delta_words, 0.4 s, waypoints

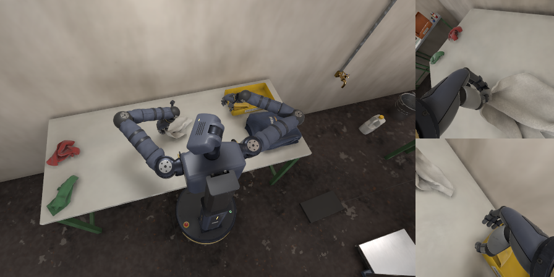R 188 1165 924, 0 100 0, -66 0 75, 49, tips 15 15 124, 21 79 125, 4 79 125, -13 79 121, -28 82 109. L -233 1267 799, 13 99 0, 99 -13 5, 2, tips 11 -41 123, 21 -57 125, 4 -59 126, -13 -53 122, -28 -55 109. Base. Camera 2170, 4 87 50, 100 -5 0

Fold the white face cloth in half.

R down 1t500500500i500499500m500499500r500499500l500500500 L left 24 down 29 near 30 tipleft 2 close 2t505488496i500508497m500506498r500500500 B500500500
